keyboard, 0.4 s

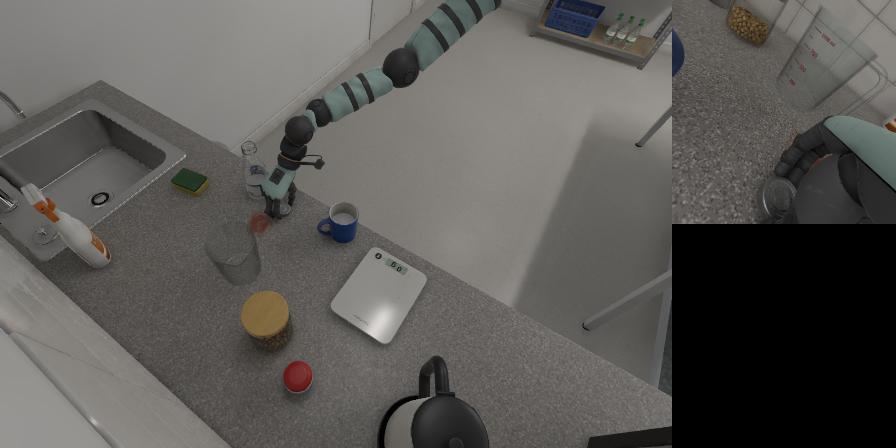R -146 834 638, 0 100 0, -58 0 -81, 42, tips 15 18 124, 23 75 125, 5 75 125, -11 40 66, -27 38 60. Base. Camera 1758, 1 82 57, 100 -1 0

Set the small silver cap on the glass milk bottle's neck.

> x17 thumb 0 2 0 index 0 -2 0 middle 0 -1 0 little 0 0 -1
